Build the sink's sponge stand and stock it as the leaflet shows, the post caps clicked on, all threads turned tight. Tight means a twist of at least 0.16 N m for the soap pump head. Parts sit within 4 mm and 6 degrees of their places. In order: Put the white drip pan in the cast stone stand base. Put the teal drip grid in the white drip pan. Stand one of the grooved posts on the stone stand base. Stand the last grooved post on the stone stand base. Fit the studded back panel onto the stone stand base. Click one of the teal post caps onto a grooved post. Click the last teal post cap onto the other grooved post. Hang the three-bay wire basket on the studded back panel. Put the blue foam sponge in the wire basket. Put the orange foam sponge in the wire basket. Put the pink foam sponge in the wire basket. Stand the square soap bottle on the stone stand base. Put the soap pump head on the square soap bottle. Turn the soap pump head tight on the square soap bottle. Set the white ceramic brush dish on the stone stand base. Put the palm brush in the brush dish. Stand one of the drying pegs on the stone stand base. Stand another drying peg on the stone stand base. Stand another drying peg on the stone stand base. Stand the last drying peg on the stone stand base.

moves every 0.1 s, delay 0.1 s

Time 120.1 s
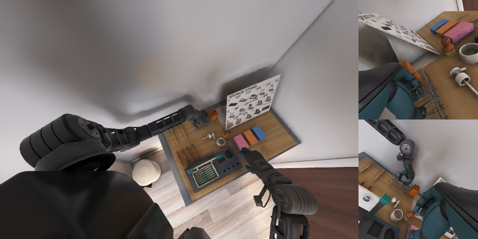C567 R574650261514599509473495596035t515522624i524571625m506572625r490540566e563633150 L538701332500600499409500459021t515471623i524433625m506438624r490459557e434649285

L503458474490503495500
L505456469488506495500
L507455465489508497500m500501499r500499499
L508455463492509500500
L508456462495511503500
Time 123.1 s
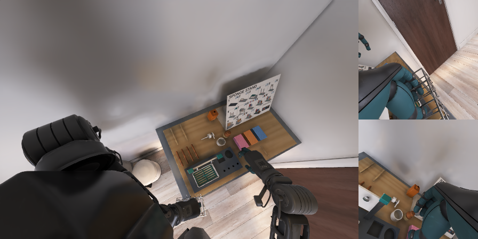C567 R574650260514599509473495596035t515522624i524571625m506572625r490540566e563633150 L511675210504600495402503482020t516471624i524433625m506439623r490457556e412648261

L500500500
B506498504
B517495510
B530492517
B541489523
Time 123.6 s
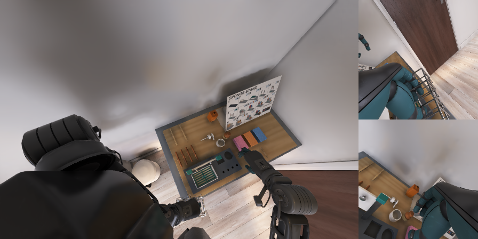C567 R576643262514599509472495596035t515522624i524571625m506572625r490540566e564625150 L513668211504600495402503481020t516471624i524433625m506439623r490457556e413641260

B550485529
B556482533
B561480535
B562477536
B560475536
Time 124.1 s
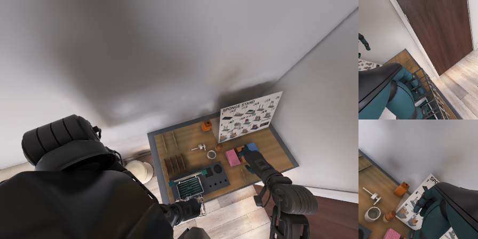C567 R576643260514599509473495596035t515522624i524571625m506572625r490540566e565625150 L513668209504600495402503482020t516471624i524433625m506439623r490457556e414641260

B556476534
B550478531
B541480526
B531483520
B521488514
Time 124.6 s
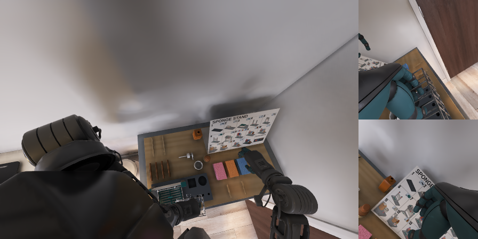C566 R576645260514599509473495596035t515522624i524571625m506572625r490540566e562628149 L513671210504600495402503482020t516471624i524433625m506439623r490457556e413643261

B510495507
hold
hold
hold
hold
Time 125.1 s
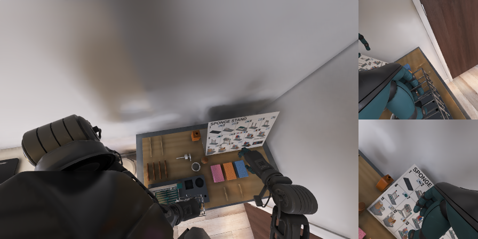C566 R574644263514599509472495596035t515522624i524571625m506572625r490540566e564627153 L511669212504600495402503482020t516471624i524433625m506439623r490457556e412642262

hold
L487501499502499500500
L474503498503497500500
L460504498504496500500
L455502500503496500500
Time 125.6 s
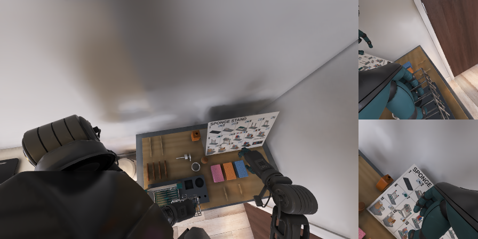C566 R574644263514599509472495596035t515522624i524571625m506572625r490540566e563627153 L506670212504600497402504480020t516471624i524433625m506439623r490457556e408641262

L453499504
L456497507499499500500e468483524
L464496510496500501500e474483528
L473497511495500501500e480484527
L484503508496500501500
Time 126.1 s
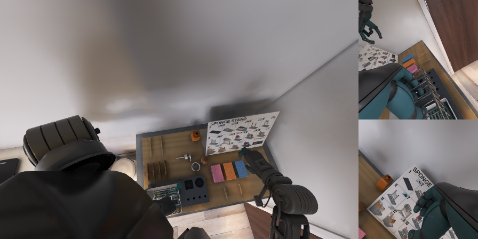C566 R574644263514599509472495596035t515522624i524571625m506572625r490540566e564627153 L482669215504600496403503476020t516471624i524433625m506439623r490457556e391632272

L492511504
L498509501
hold
hold
hold
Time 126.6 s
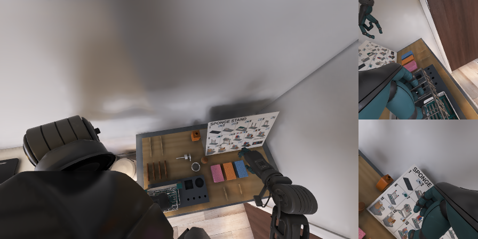C566 R574644263514599509472495596035t515522624i524571625m506572625r490540566e563627153 L479672216503600494403502476020t516471624i524433625m506439623r490457556e388629278

L500502500
L500503500499501500500
L500504501
L500503502499500500500
L499503503
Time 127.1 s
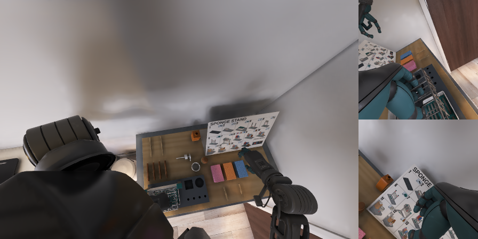C566 R574644263514599509472495596035t515522624i524571625m506572625r490540566e563627153 L479673216503600493403502477020t516471624i524433625m506439623r490457556e388629279

L499502504499500500500
L500502505
L500502505t501491498i498510498m500500501
L500502503
L500502501
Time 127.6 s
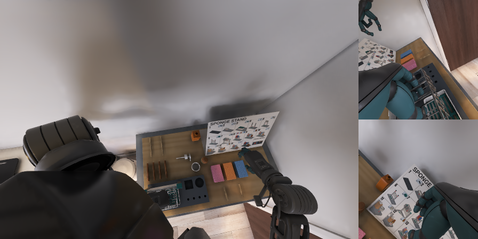C566 R574644263514599509472495596035t515522624i524571625m506572625r490540566e563627153 L479675218503600492403501477021t515471624i524433625m506438623r490457556e387628281

L500503500
L500503500
L500503500
L500502500
L500502500501500500500
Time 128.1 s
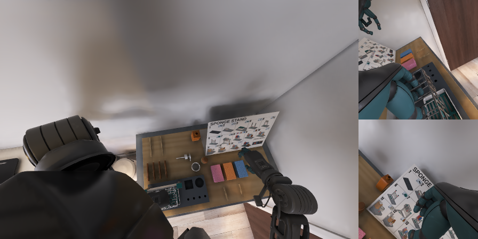C566 R574644263514599509472495596035t515522624i524571625m506572625r490540566e563627153 L479676219503600492403501477021t515472624i523433625m506438624r490457556e388628281

L500501499502500501500
L500501499502500501500
L500502499502500500500
L500501500502500500500
hold
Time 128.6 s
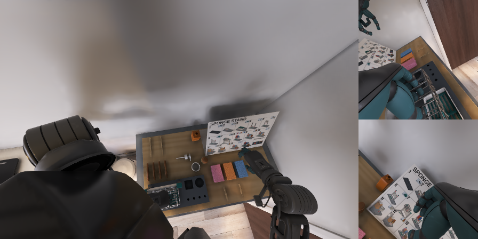C566 R574644263514599509472495596035t515522624i524571625m506572625r490540566e563627153 L479677218503600495403502477021t515472624i523433625m506439624r490457556e388629280

L500500500
hold
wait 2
Lt501495499i499505499
Lt501500500i500501500
Lt500502500i500498500m500498500
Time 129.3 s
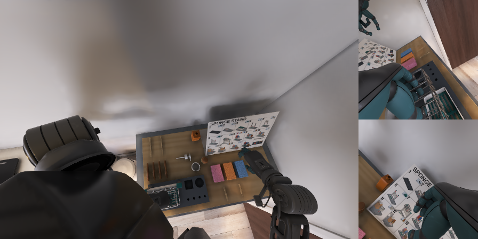C566 R574644263514599509472495596035t515522624i524571625m506572625r490540566e563627153 L479677218502600495403501477021t515472624i523433625m506439624r490457556e388629280

Lt500504500i500496500m500495500
Lt500510500i500490500m500486501r500501502
Lt500515500i500487499m500484501r500501505
Lt500510501i500492500m500488501r500501505
Lt500504501r500501506
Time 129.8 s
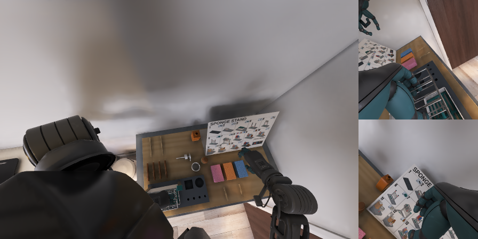C566 R574644263514599509472495596035t515522624i524571625m506572625r490540566e563627153 L479677218502600495403501477044t515483624i523423625m507426625r490458558e388629280

Lr500501505
Lt500499500m500499500r500501504
hold
hold
R503508498506501500500t500493500i500508500m500507500 L500489501r500500501
R507517495512502501500t500484500i500516500m500515500 L500478501
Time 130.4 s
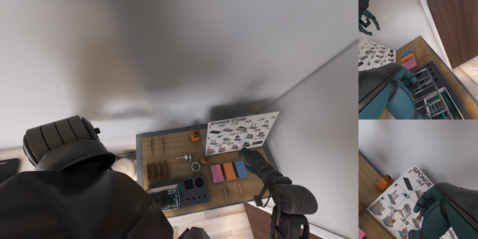C566 R574644263514599509472495596035t515522624i524571625m506572625r490540566e563627153 L479677218503600495403501477052t515487625i523419626m507420625r490460565e388629280

R509525491516503501500 L498475499501499500500
R511528490519504501500t500491500i500508500m500508500 L497479498503498498500
R511530488520507501500 L493488495507495496500e497500487
R511529487520510502500 L489495491511492494500
R511529486520513503500 L482495490512490493500
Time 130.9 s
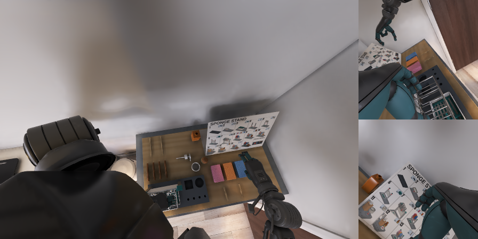C566 R579656260514592536479467592067t515506624i524587625m506587625r490540566e551629136 L477667218505600500404505474052t515487625i523419626m507420625r490460566e386628276

R511530486519517503500 L474490491512488494500
R511531485518522505500 L462482495509485497500
R512530484516526507500e458510496 L452476497505484499500
R512529485513528510500e444518510 L446475499501486499500
R510528487511529513500e442519519 L446478500498489498500
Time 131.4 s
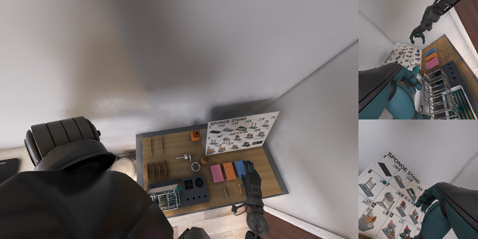C566 R586671253523578558513438578067t515506624i524588625m506588625r490540566e532631128 L461659215511598519413518454052t515487625i523419626m507420625r490460566e378622266

R510526488510528515500e468510512 L455483501496494496500
R512524488509526516500e499500500 L466488500496498496500
R513522488507522517500e514497495 L482494500
R512520489505519518500e516497497 L494499500499500499500
R511518491503515518500e520496497 L500501500
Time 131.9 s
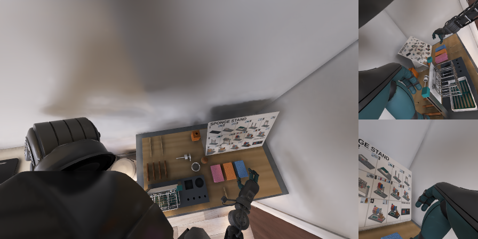C566 R592685246530576558562438548067t515506624i524588625m506588625r490540566e520635131 L440651214514598515419520444052t515487625i523419626m507420625r490460566e370612273

R511516493502513518500e525494497
R511514493501511518500e529492496
R511513493501510519500e532491496
R511513493500509519500
R511512493499508519500
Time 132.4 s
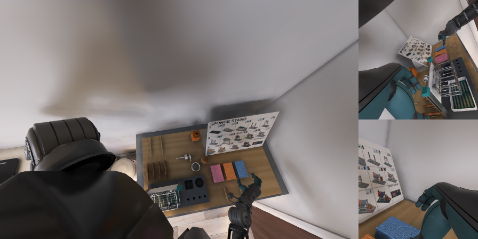C566 R596693242518581556586460530067t515506624i524588625m506588625r490540566e533632130 L440652214515598515419520444052t515487625i523419626m507420625r490460566e370612274

R510510494499507520500
R510509494500506519500
R508507495500505516500
R505506496499504512500
R503503498
